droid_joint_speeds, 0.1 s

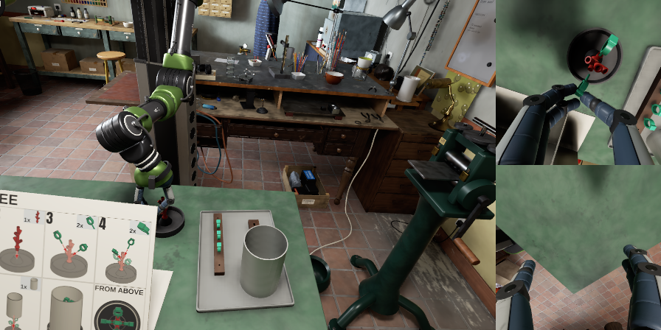R joints 0 65 13 13 -115 20, 700 -198 203, 1 0 -100, 95 -31 1, 126, tips 0 -75 146, 12 74 147, -12 74 147. L joints 7 22 75 -34 -103 -79, 590 326 102, 7 -8 -99, -38 92 -11, 1, tips 0 11 145, 12 -10 147, -12 -4 145. Torso joints 783. Base. Camera 1060 661 631, -82 -16 -56, -25 97 9

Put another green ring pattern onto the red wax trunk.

[0.00, 0.00, -0.01, 0.00, 0.01, 0.00, 0.00, 0.000, 0.000, 0.000, 0.000, 0.000, 0.000, 0.000, 0.000, 0.000, -0.01, -0.02, 0.02, 0.01, 0.03, -0.02, 1.00, 0.000, 0.000, 0.000, 0.000, 0.000, 0.000, 0.000, 0.000, 0.000, 0.000, 0.000, 0.000, 0.00]
